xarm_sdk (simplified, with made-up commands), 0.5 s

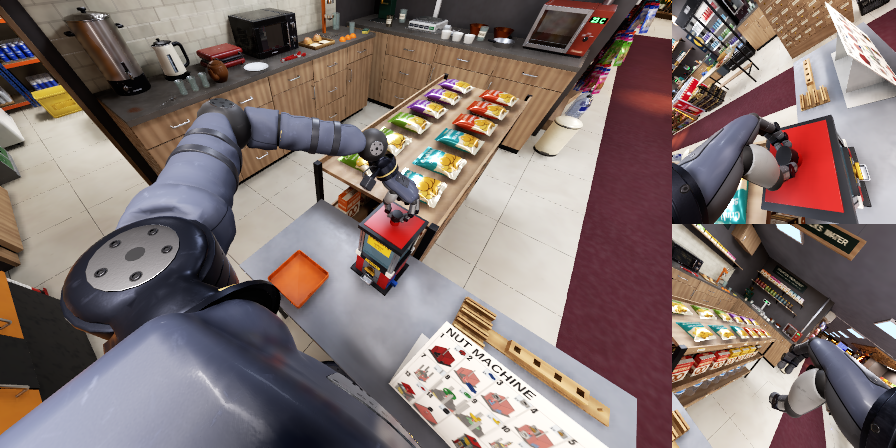R 459 -370 561, 51 24 -82, 75 34 57, 37, tips 15 20 124, 23 73 125, 6 73 126, -10 40 66, -21 39 60. L 540 185 331, 0 1 -100, -36 93 1, 22, tips 17 -29 124, 24 -64 125, 6 -66 125, -10 -41 56, -22 -41 51. Base. Head 40 52. Camera 107 49 826, 47 40 -79, 65 -76 0
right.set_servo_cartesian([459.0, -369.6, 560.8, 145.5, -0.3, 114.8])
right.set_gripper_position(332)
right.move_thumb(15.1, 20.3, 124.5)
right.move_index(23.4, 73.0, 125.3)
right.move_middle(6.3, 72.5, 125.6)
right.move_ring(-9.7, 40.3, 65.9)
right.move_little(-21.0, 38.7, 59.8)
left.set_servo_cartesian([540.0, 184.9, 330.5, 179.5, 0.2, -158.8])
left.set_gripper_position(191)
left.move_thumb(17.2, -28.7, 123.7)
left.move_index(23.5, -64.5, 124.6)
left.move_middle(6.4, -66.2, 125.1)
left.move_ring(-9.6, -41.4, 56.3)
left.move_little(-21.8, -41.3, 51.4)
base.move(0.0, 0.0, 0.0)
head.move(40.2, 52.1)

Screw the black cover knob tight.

right.set_servo_cartesian([459.5, -370.0, 559.9, 145.5, -0.3, 114.7])
right.move_thumb(14.4, 20.0, 124.5)
right.move_middle(6.3, 72.5, 125.7)
right.move_ring(-9.7, 40.3, 65.4)
right.move_little(-21.2, 39.1, 59.4)
left.set_servo_cartesian([541.5, 184.1, 331.2, 179.6, 0.0, -215.7])
left.set_gripper_position(59)
left.move_thumb(14.1, -48.1, 117.2)
left.move_index(22.8, -56.4, 123.0)
left.move_middle(5.4, -55.1, 120.9)
left.move_ring(-10.6, -43.3, 55.4)
left.move_little(-21.6, -41.9, 50.9)
